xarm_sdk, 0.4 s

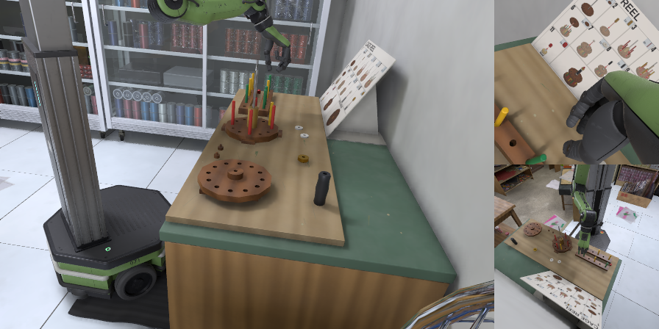R 530 -331 913, -8 -4 -100, 89 -44 -6, 17, tips 15 31 124, 24 63 125, 6 63 125, -10 40 66. Base. Camera -275 -1229 1169, 55 69 -48, 80 -59 7
arm.set_servo_cartesian([529.7, -331.0, 913.3, -176.8, 4.0, 63.8])
arm.set_gripper_position(146)
arm.move_thumb(15.0, 31.1, 124.4)
arm.move_index(24.0, 62.6, 125.3)
arm.move_middle(6.5, 62.6, 125.2)
arm.move_ring(-9.8, 40.0, 65.6)
base.move(0.0, 0.0, 0.0)

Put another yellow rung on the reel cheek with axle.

arm.set_servo_cartesian([565.5, -271.7, 881.4, -179.1, 4.3, 78.9])
arm.set_gripper_position(148)
arm.move_thumb(15.1, 31.5, 124.4)
arm.move_index(24.0, 62.0, 125.3)
arm.move_middle(6.4, 62.5, 125.2)
arm.move_ring(-9.8, 40.3, 65.1)
